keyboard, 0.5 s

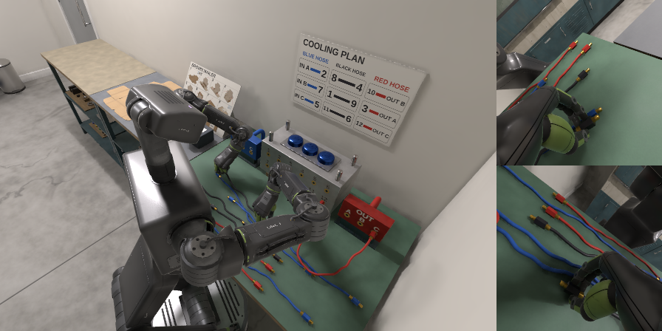R 94 908 607, 8 100 -1, -69 5 -72, 10, tips 15 33 123, 24 59 125, 6 56 124, -10 40 64, -22 39 58. L -97 880 865, 2 100 9, 84 -6 53, 9, tips 16 -33 124, 24 -60 125, 7 -56 124, -10 -42 56, -22 -42 51. Base. Camera 922, 1 70 71, 100 -2 0

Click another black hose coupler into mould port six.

R> r14 q1 x10 thumb 0 3 -1 index 0 -2 0 middle 0 -1 -1 ring 0 0 -4 little 1 1 -4 L> d1 r10 x9
